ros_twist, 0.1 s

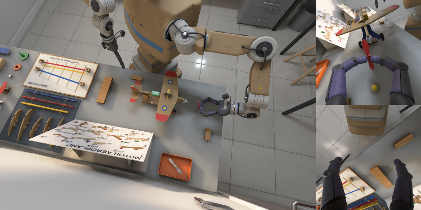R 283 27 102, 0 0 -100, 0 100 0, 126, tips 0 -74 146, 0 74 147. L 102 510 73, 62 -70 -34, -78 -54 -32, 5, tips 0 12 130, 0 -9 131. Base. Camera 445 617 880, -21 -28 -94, -80 60 0

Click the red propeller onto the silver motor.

right_twist: {linear: {x: 0.000, y: 0.000, z: 0.000}, angular: {x: 0.00, y: 0.00, z: 0.00}}
right_gripper: {position: 0.126}
right_thumb: {thumb_x: 0.000, thumb_y: 0.000, thumb_z: 0.000}
right_index: {index_x: 0.000, index_y: 0.000, index_z: 0.000}
left_twist: {linear: {x: -0.001, y: -0.046, z: 0.006}, angular: {x: -1.14, y: -0.02, z: 0.18}}
left_gripper: {position: 0.000}
left_thumb: {thumb_x: 0.000, thumb_y: 0.000, thumb_z: 0.000}
left_index: {index_x: 0.000, index_y: 0.000, index_z: 0.000}
cmd_vel: {linear: {x: 0.000, y: 0.000}, angular: {z: 0.00}}
